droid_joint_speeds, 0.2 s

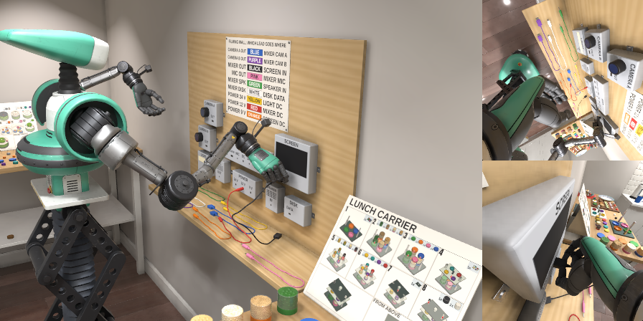R joints 42 28 -30 91 -7 -107 112, 585 -329 224, 48 -8 -87, -5 -100 7, 6, tips 16 32 105, 18 62 109, 6 45 62, -10 43 56, -22 42 51. L joints -22 83 43 120 117 -75 134, 402 254 409, 35 -91 -20, -10 -25 96, 20, tips 15 -29 124, 21 -64 125, 4 -65 125, -12 -65 122, -28 -67 109. Torso joints 391. Base. Camera -319 -1573 737, 49 82 -28, 86 -51 1

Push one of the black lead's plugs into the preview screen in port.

[-0.19, 0.18, 0.09, 0.35, 0.16, 0.07, -0.18, 1.00, 0.000, 0.000, 0.000, 0.000, 0.000, 0.000, 0.000, 0.000, 0.000, 0.000, 0.000, 0.000, 0.000, 0.000, 0.000, 0.01, -0.06, 0.03, 0.03, -0.03, -0.04, 0.02, 0.79, 0.000, 0.000, 0.000, 0.000, 0.000, 0.000, 0.000, 0.000, 0.000, 0.000, 0.000, 0.000, 0.000, 0.000, 0.000, 0.000, 0.000, 0.000, 0.00]
